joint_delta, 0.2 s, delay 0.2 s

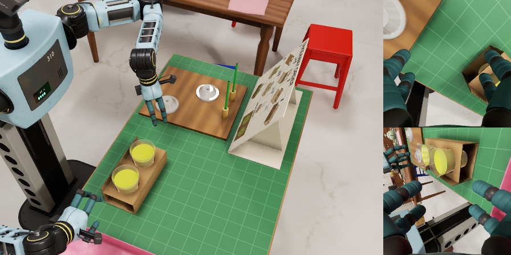R joints 19 54 1 95 -68 101 -70, 435 -284 178, -1 82 -57, 2 -57 -82, 59, tips 19 -38 120, 19 38 120, -19 38 120, -19 -38 120. L joints 89 52 -88 125 -98 88 22, 413 149 130, 15 -1 -99, 63 -77 10, 95, tips 18 56 131, 19 -56 131, -19 -56 131, -19 56 131. Torso joints 657. Base. Camera 853 -655 1125, -23 60 -77, 93 38 2

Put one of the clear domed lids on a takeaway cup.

R504501499500501501503500t500500500i500500501m500500501r500500500 L459704463492521465619501t500500500i500500500m500500500r500500500 T498 B500500500
